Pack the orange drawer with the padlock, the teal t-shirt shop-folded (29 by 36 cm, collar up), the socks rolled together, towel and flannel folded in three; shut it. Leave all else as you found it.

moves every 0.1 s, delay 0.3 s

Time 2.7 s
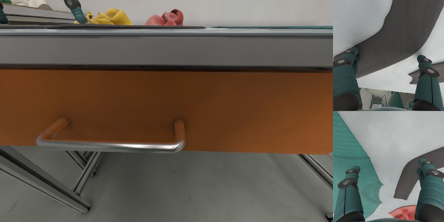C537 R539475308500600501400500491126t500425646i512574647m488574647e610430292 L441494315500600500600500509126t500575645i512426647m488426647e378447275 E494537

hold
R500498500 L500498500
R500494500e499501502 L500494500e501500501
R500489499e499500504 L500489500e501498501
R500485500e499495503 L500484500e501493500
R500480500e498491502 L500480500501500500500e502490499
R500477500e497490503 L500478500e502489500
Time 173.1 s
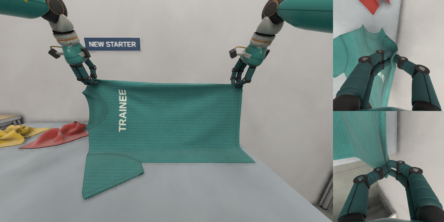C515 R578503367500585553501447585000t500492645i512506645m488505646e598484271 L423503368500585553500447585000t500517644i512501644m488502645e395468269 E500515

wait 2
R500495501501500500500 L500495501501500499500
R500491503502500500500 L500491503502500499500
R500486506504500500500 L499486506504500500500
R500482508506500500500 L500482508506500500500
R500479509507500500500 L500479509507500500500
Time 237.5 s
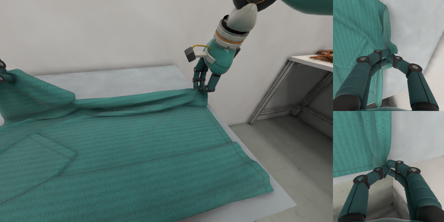C540 R530542329491591540481459589000t500492644i512505647m488504647e599488269 L411522305492594533479466592000t500506645i512496647m488494646e364459231 E500540

R506500505500501500500 L504500508 B493501505
R508500506 L507500511500501500500 B491502506
R509500507500502500500 L509500514501501500500 B490502508
R510500509 L509500517501502500500 B489502509
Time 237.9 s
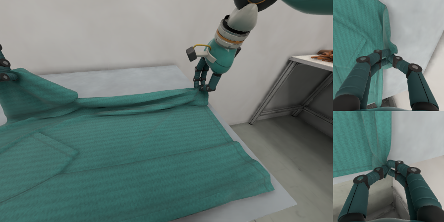C540 R532542331491591540481459589000t500492644i512505647m488504647e600488269 L412522308493594533480466592000t500506645i512496647m488494646e365461234 E500540

R512500511500502500500 L510500519500502500500 B488503510
R513500512500502500500 L511499520500502500500 B486503510
R514499512501502500500 L512500521500502500500 B485503511
R515499511501502500500 L513500521500502500500 B485503511
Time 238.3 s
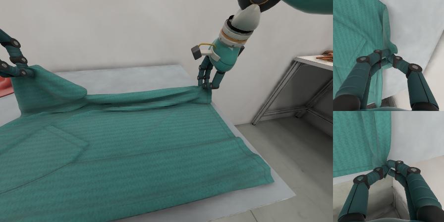C540 R536542335492591540484459590000t500492644i512505647m488504647e601487268 L416522315494594534483466592000t500506645i512496647m488494646e368465241 E500540

R515500512500503500500 L513499521501502500500 B485503512
R514500513 L513500522501503500500 B485503512
R514500512500502500500 L513500521 B486503511
R514500510 L513500519500502499500 B486503510
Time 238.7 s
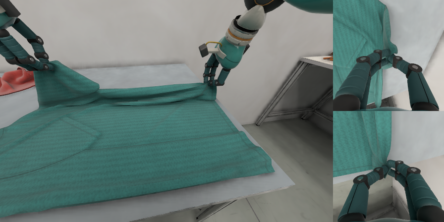C540 R543542340494591540487459590000t500492644i512505647m488504647e602486268 L422522324495594534486466593000t500506645i512496647m488494646e373470250 E500540

R513500509500502500500 L512500518500502499500 B487503510
R511500508500502500500 L511500516500502500500 B488502509
R509500508501502500500 L509500514 B490502508
R508500507 L508500512500501500500 B492502507
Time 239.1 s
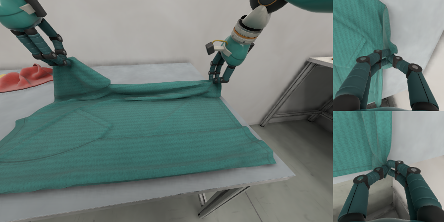C540 R549542345495591540489459591000t500492644i512505647m488504647e603486268 L428522333496594534489466593000t500506645i512496647m488494646e379472257 E500540

R507500505500501500500 L506500509 B494502505
R505500504 L504500506501501500500 B496501503
B498500502
L501500502500500500500
